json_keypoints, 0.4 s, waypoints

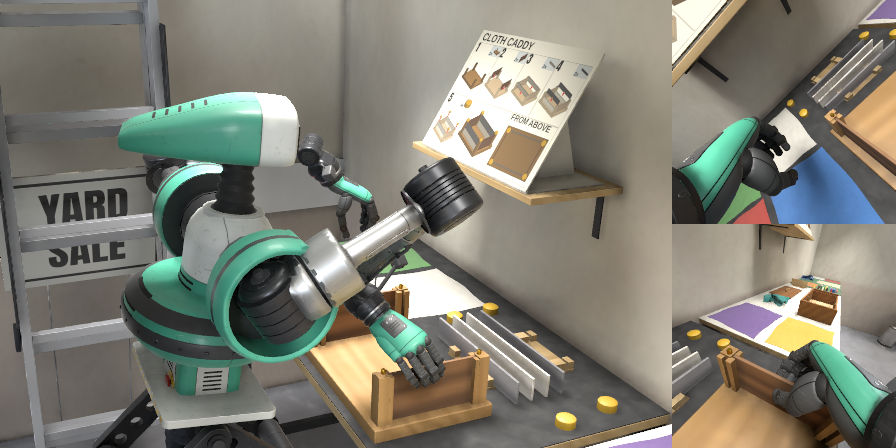R 379 -113 917, 49 -5 -87, 11 -99 12, 16, tips 15 31 124, 22 64 126, 3 61 125, -13 61 121, -28 62 109. L 428 327 1028, 0 0 -100, -98 18 0, 30, tips 15 -25 125, 21 -70 126, 4 -70 125, -13 -69 121, -28 -72 109. Base. Camera -305 -1227 1660, 38 86 -34, 92 -40 2
{"right": {"points": [320.2, -106.9, 1021.3, 376.9, -95.3, 914.6, 381.0, -131.0, 919.1], "thumb": [14.8, 31.4, 124.3], "index": [21.6, 64.1, 125.6], "middle": [3.5, 61.2, 124.8], "ring": [-12.6, 60.8, 121.2], "little": [-27.7, 61.6, 109.1]}, "left": {"points": [428.2, 326.8, 1148.4, 403.5, 331.9, 1028.4, 452.6, 322.9, 1028.3], "thumb": [15.5, -24.6, 124.7], "index": [20.8, -69.6, 126.1], "middle": [3.7, -69.5, 125.5], "ring": [-12.5, -69.5, 121.5], "little": [-27.9, -71.9, 109.2]}, "base": [0.0, 0.0, 0.000]}

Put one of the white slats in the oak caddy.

{"right": {"points": [319.0, -106.9, 1021.1, 376.6, -95.2, 915.1, 381.0, -130.0, 919.5], "thumb": [14.9, 31.0, 124.1], "index": [21.6, 62.1, 125.5], "middle": [3.5, 61.9, 124.9], "ring": [-12.6, 61.8, 121.2], "little": [-27.7, 64.1, 109.1]}, "left": {"points": [428.7, 327.0, 1148.0, 403.1, 332.3, 1028.2, 452.6, 323.0, 1027.8], "thumb": [15.5, -24.8, 124.7], "index": [20.7, -69.7, 126.1], "middle": [3.7, -69.7, 125.5], "ring": [-12.5, -69.4, 121.4], "little": [-27.9, -71.1, 109.4]}, "base": [0.1, -0.3, -0.001]}
